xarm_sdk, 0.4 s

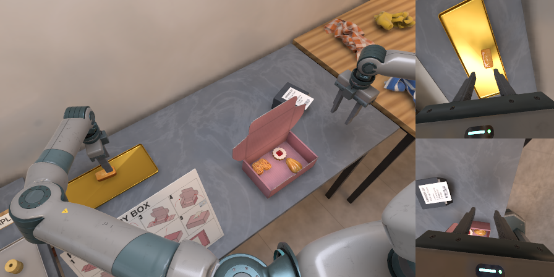R 614 -288 183, 0 0 -100, -90 -43 0, 56. L 621 584 108, -1 -1 -100, 98 20 -1, 54. Base. Camera 21 293 1057, 55 -8 -83, -17 -98 -2
right.set_servo_cartesian([614.0, -287.6, 182.8, 180.0, -0.2, -64.8])
right.set_gripper_position(372)
left.set_servo_cartesian([620.8, 584.2, 107.7, -179.3, 0.5, 101.5])
left.set_gripper_position(359)
base.move(0.0, 0.0, 0.0)

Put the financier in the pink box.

right.set_servo_cartesian([614.0, -287.6, 182.9, 180.0, -0.2, -64.8])
left.set_servo_cartesian([628.4, 618.6, 62.8, -180.1, -0.1, 106.1])
base.move(0.0, -0.1, 0.0)
